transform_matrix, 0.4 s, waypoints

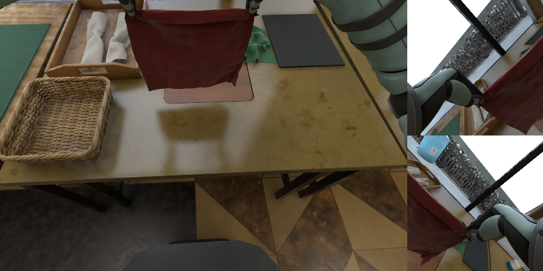R 594 -117 277, 31 0 -95, 95 0 31, 0, tips 12 32 105, 18 42 105, 3 40 105. L 595 105 277, 31 0 -95, -95 0 -31, 0, tips 12 -30 105, 14 -42 105, 3 -40 106. Base. Head -3 46. Camera 207 -4 483, 48 -4 -88, -5 -100 1
right matrix: -0.003 0.951 0.310 0.594 1.000 0.004 -0.001 -0.117 -0.002 0.310 -0.951 0.277; gripper: 0.000; thumb: 0.012 0.032 0.105; index: 0.018 0.042 0.105; middle: 0.003 0.040 0.105
left matrix: -0.005 -0.952 0.308 0.595 -1.000 0.004 -0.003 0.105 0.002 -0.308 -0.952 0.277; gripper: 0.000; thumb: 0.012 -0.030 0.105; index: 0.014 -0.042 0.105; middle: 0.003 -0.040 0.106
base: 0.000 0.000 0.000
head: -0.052 0.801

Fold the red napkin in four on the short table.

right matrix: -0.003 0.954 0.300 0.567 1.000 0.003 0.000 -0.117 -0.001 0.300 -0.954 0.265; thumb: 0.014 0.050 0.099; index: 0.017 0.032 0.102; middle: 0.004 0.036 0.102
left matrix: -0.005 -0.951 0.308 0.567 -1.000 0.004 -0.003 0.105 0.002 -0.308 -0.951 0.265; thumb: 0.014 -0.048 0.099; index: 0.016 -0.030 0.100; middle: 0.004 -0.035 0.103
